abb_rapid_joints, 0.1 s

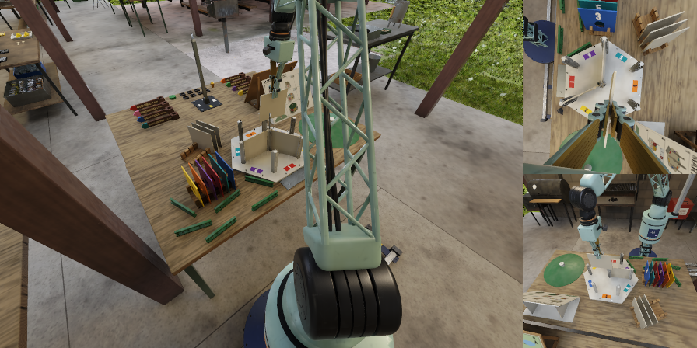R joints 34 45 74 3 63 -121, 797 -496 357, 1 6 -100, 100 -7 0, 4. Torso joints 160. Base. Camera 43 162 848, 53 -40 -74, -61 -80 0
MoveAbsJ [33.9,44.5,74.0,3.2,63.0,-121.2], vmax, fine, tool0;
g_MoveTo 3.7;
Set_torso [160.4];
Set_base [0.0,0.0,0.0];

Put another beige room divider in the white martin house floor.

MoveAbsJ [36.4,45.0,73.9,3.0,63.0,-126.6], vmax, fine, tool0;
g_MoveTo 0.0;
